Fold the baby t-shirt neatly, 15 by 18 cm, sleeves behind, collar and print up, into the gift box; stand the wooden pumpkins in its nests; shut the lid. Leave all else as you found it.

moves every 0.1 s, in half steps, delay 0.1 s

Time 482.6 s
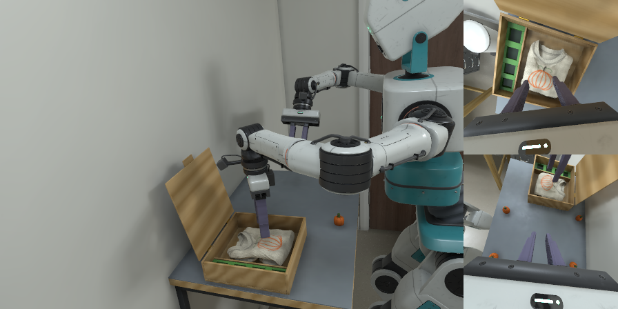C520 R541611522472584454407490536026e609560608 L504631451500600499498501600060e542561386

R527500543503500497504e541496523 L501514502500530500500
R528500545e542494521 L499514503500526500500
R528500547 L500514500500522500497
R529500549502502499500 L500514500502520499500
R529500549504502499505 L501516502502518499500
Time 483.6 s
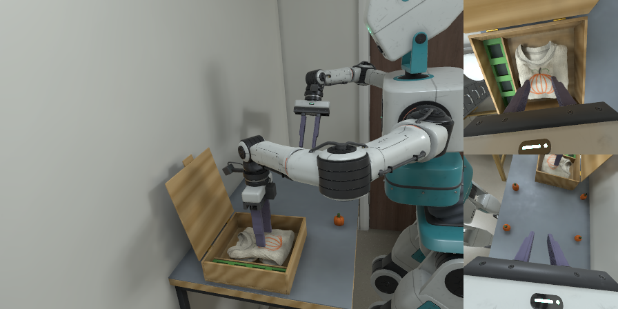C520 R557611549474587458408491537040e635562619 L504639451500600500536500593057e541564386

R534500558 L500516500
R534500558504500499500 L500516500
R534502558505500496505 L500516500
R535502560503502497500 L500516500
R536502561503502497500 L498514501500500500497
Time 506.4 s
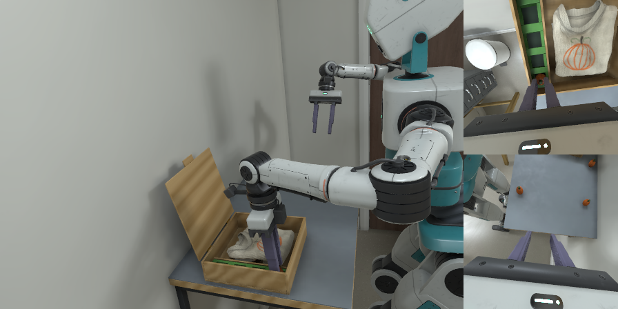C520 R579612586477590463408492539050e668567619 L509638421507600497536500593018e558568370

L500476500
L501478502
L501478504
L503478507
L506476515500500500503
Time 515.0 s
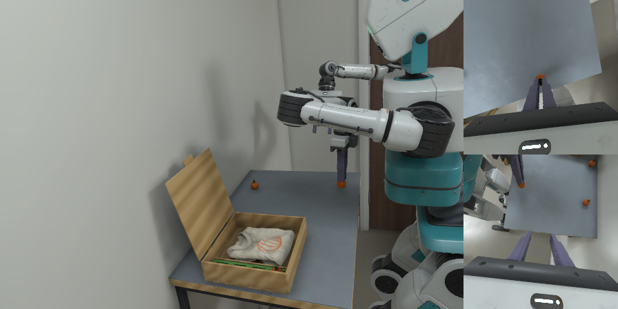C520 R579612586477590463408492539050e668567619 L580636524495600503555500584009e534552467

L467472474
L464474473
L465480470499500498500
L465486468
L462488467500498500500
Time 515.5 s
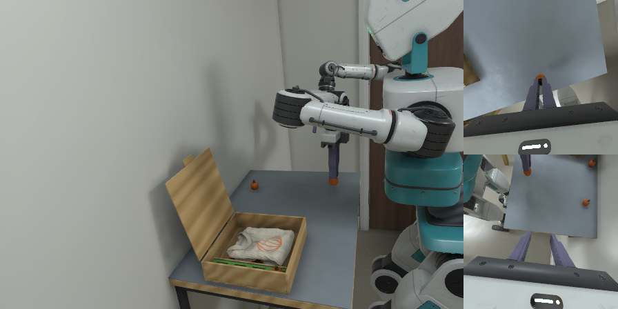C520 R579612586477590463408492539050e668567619 L570629516496600503555500584009e530549454

L461490463
L459492458500498500500
L454494451498496501500e494496432
L450494446498494501500e498496426
L451494442500494500500
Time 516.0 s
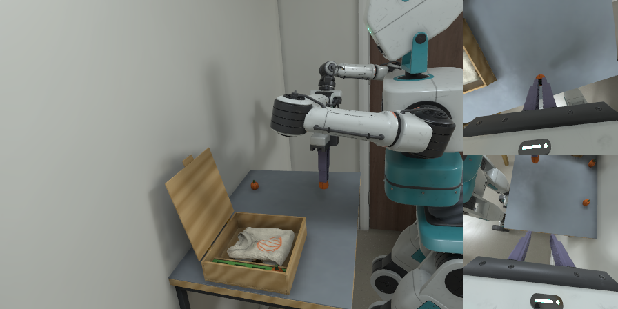C520 R579612586477590463408492539050e668567619 L559626505496600503553499585009e528549437

L448494440500494500500
L445494437498494501500
L444496435498494501500
L445498433498492501500
L448498434498492501500
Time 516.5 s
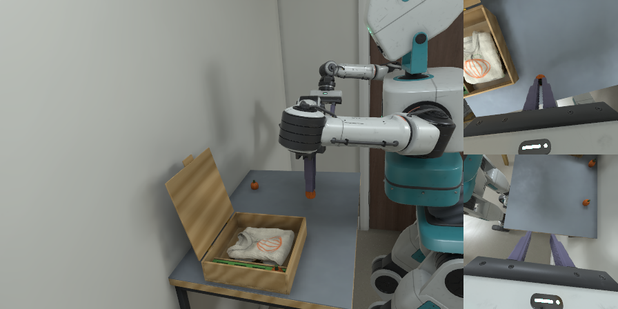C520 R579612586477590463408492539050e668567619 L544625488496600503548499588009e530551413

L448496434500494500500e529508429
L448498436501494502500
L448500436
L448500434498496501500
L447500432498496501500
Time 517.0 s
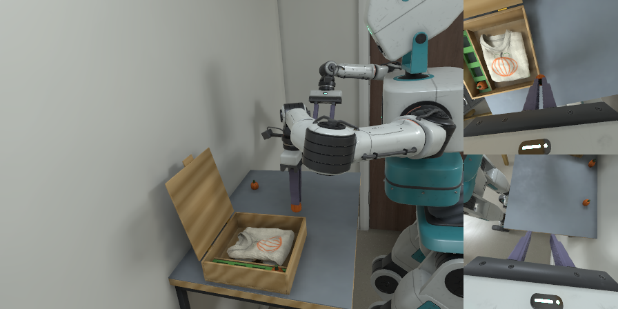C520 R579612586477590463408492539050e668567619 L530624470496600503543499590009e538556393

L448500428498496501500
L445500422498496501500
L443502421500496500500
L444502423500496500500
L446502424498496501500
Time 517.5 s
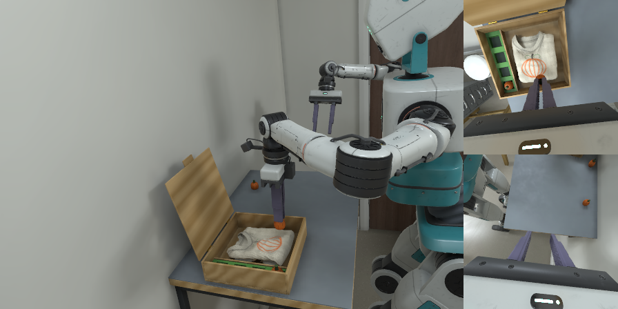C520 R579612586477590463408492539050e668567619 L514625449496600503539499592009e548561379

L450504429498496501500
L455504438
L461504446499498503500
L470504460499498503500e509496495
L479504473
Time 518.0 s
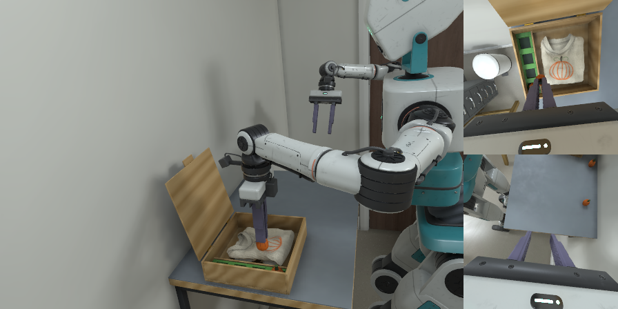C520 R579612586477590463408492539050e668567619 L501626431496600503537499593009e554564373

L487506483
L492512490
L493516494
L496520495
L496526495
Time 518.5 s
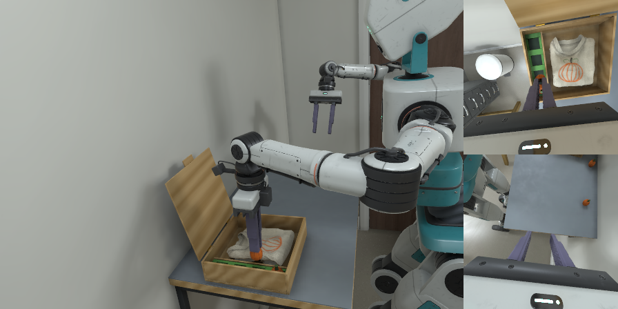C520 R579612586477590463408492539050e668567619 L498628426495600502536500593009e555564372

L497528497
L497528499
L497528499
L499518498
hold
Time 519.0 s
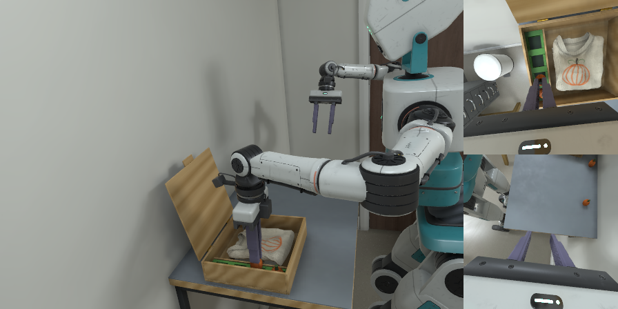C520 R579612586477590463408492539050e668567619 L497636425495600502536500593009e555565372

hold
hold
L500502500
L500504500
L500506500500498500500
L500506500
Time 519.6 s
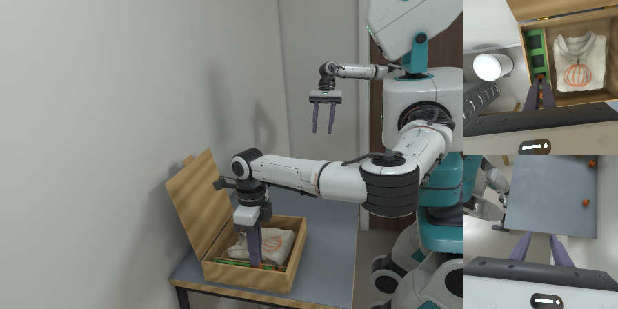C520 R579612586477590463408492539050e668567619 L497637425495600502536500593009e555566372

L501506502
L501506502
L500506500
L500506500
L500506500
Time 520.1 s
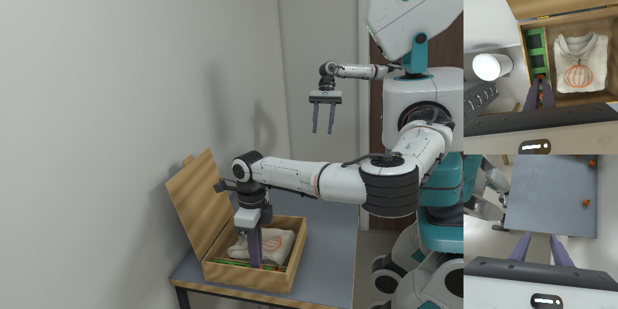C520 R579612586477590463408492539050e668567619 L497639425495600502535500594009e555566372

L500506500
L500506500
L500504500
L500502500
hold
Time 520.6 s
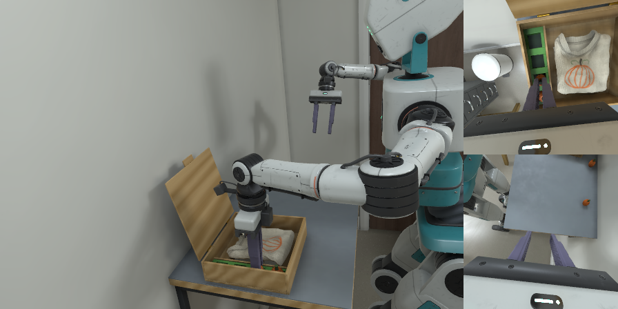C520 R579612586477590463408492539050e668567619 L497640425495600502535500594009e555566372

hold
L500500500500500500510
hold
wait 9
L500498500
hold
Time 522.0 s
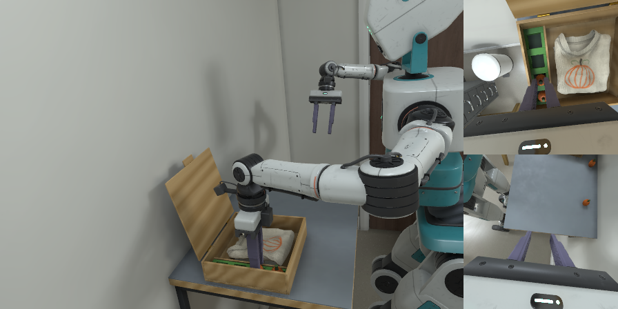C520 R579612586477590463408492539050e668567619 L497640425495600502535500594019e555566372

L500498500
hold
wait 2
L500490500
L500480500
L502476499
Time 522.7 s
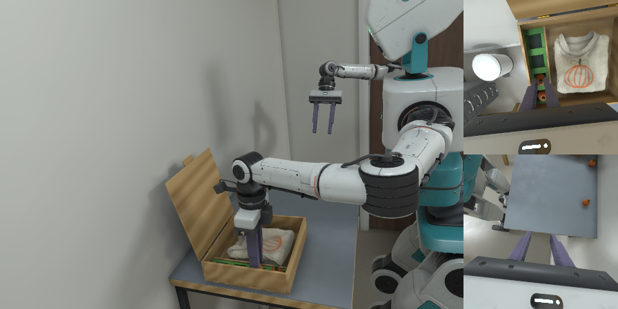C520 R579612586477590463408492539050e668567619 L497638425495600502535500594019e555566372

L500478500
L501478502
L501476504
L503476507500502500500
L506476515500502500503
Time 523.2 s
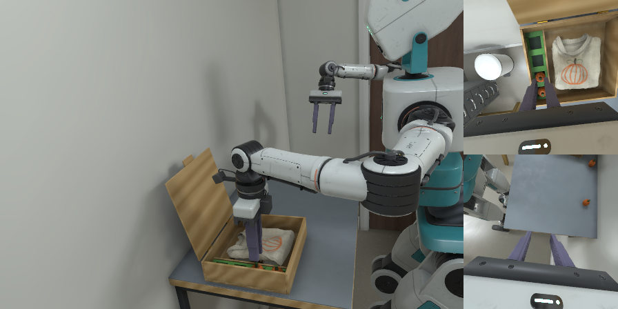C520 R579612586477590463408492539050e668567619 L497632426495600502536500593019e555565372

L508476527501502502500
L511478534501502504500
L513482540501502504500
L514486544501502504500
L516490549501502504500
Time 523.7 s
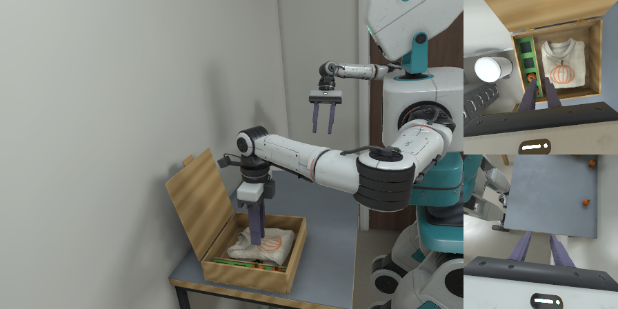C520 R579612586477590463408492539050e668567619 L500626434492600503538500593022e553564374

L516496556501502504500e480484520
L517498564503502503500
L518496572503504503500
L519498578502504506500
L518498583502504506503
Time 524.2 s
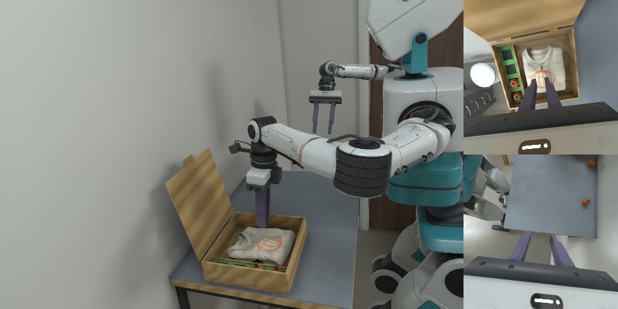C520 R579612586477590463408492539050e668567619 L505625452489599505540500592022e547560380

L519498587504506505500
L520498589504506505500
L518498589504506505500e464480563
L516500588504504505500
L514500582504504505500
